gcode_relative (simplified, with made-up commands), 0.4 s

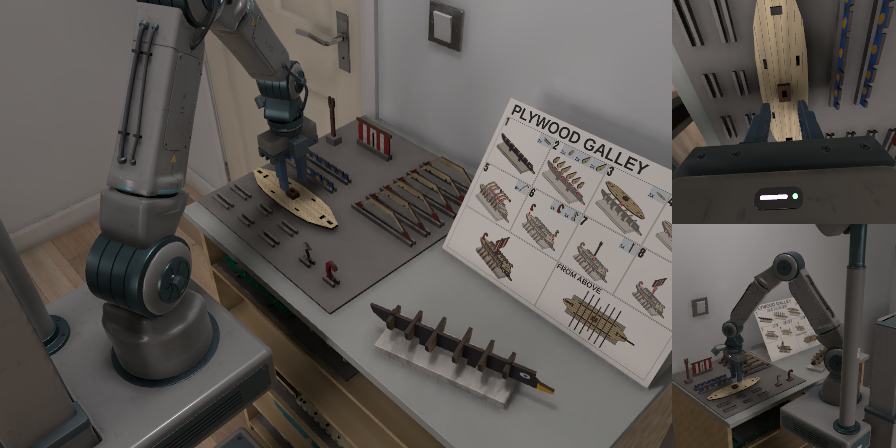R 469 180 68, 0 -1 -100, 100 -5 0, 34. Base. Camera -158 -674 840, 50 58 -65, 73 -68 -5

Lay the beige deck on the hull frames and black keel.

G91 G1 X0.1 Y5.1 Z-13.1 A0.1 B0.0 C0.4 S33.8
